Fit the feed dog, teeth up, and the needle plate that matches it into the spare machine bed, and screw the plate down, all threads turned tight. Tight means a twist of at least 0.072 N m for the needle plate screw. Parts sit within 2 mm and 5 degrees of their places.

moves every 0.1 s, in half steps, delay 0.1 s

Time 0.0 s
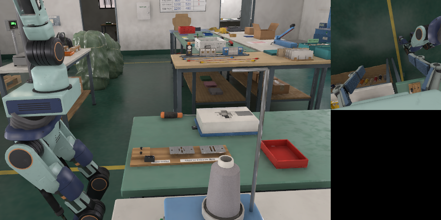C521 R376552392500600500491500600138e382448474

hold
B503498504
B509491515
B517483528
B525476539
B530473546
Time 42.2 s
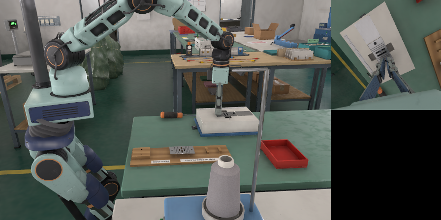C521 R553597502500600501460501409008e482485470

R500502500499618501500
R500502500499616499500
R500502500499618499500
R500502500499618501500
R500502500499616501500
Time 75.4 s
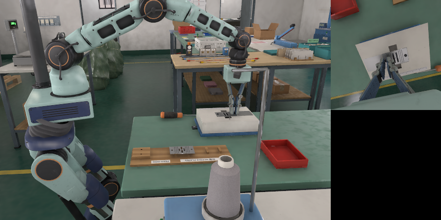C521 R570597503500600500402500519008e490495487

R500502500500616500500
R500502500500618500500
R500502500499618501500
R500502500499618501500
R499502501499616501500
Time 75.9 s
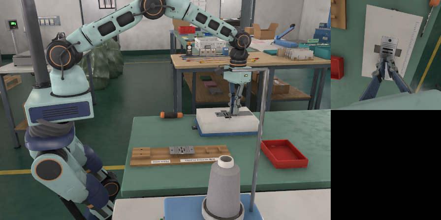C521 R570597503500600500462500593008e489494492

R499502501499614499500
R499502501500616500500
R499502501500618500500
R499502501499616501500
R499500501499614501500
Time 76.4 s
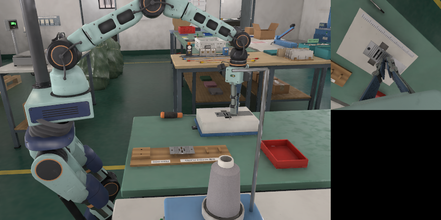C521 R570597503500600500564500577008e488494499

R499500501500618500500
R499500501500618500500
R499500501500616500500
R499500501499616501500
R499500501499614501500
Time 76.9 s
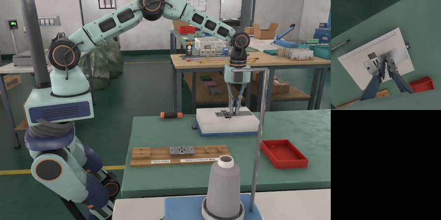C521 R570597503500600500595500468008e488495507

R500500500500618500500
R500500500499618499500
R500500500500614500500
R500500500499604501500
R500500500499576501500
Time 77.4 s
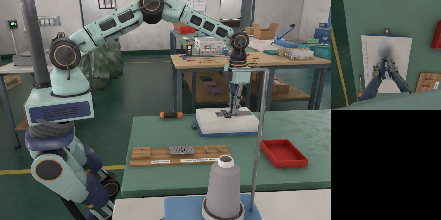C521 R570597503500600501518501402008e487498513

R500500500499538499500
R500498500499510499510
R500498500500500500507
hold
hold
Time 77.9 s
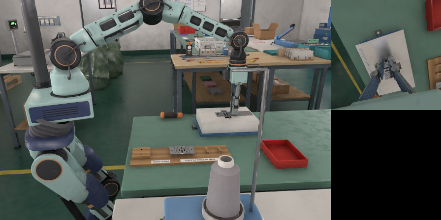C521 R570597503500600500501500400015e487498514

R500500500500478500500
R500500500500438500500
R500498500500406500500
R501498499500390500500
R500498500500384500500
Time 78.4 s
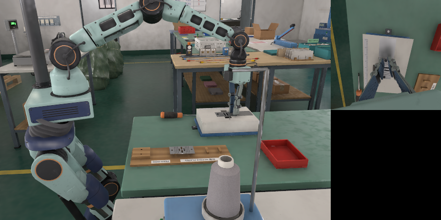C521 R570597503500600500559500419015e487496510

R500500500500384500500
R500500500500384500500
R500500500500382500500
R500500500501384501500
R500500500501386501500
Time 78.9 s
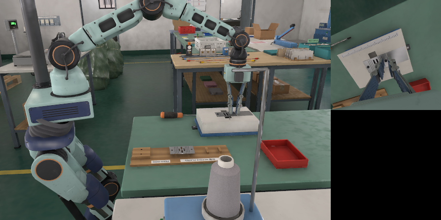C521 R570597503500600500600500505015e488495505

R501502499500384500500
R500500500501384499500
R499500501501382501500
R499500499500382500500
R500502500500382500500
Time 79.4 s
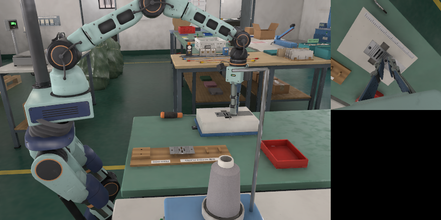C521 R570597503500600500531500595015e488494497

R500500500500384500500
R500500500500384500500
R500500500501386501500
R500500500500384500500
R500502500500384500500
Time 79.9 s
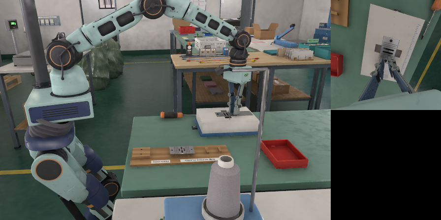C521 R570597503500600500438500579015e489494492

R499500501500382500500
R500500500500382500500
R500500500500384500500
R500500500500386500500
R500500500500382500500
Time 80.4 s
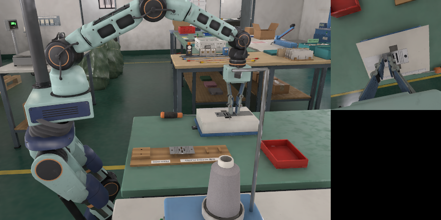C521 R570597503500600500404500470015e489495484

R500500500500384500500
R501502501500384500500
R500502500501384501500
R500502500501388501500
R501500499500396500500
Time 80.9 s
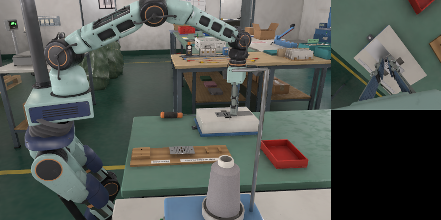C521 R570597503500600500472500404015e490497479

R500500500500422500500
R500500500500460500500
hold
hold
hold
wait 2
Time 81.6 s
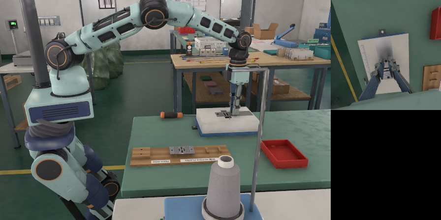C521 R570597503500600500518500402015e491499476

hold
R500500500500500500485
hold
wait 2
R500500500500522500500
R500500500500562500500e499496504
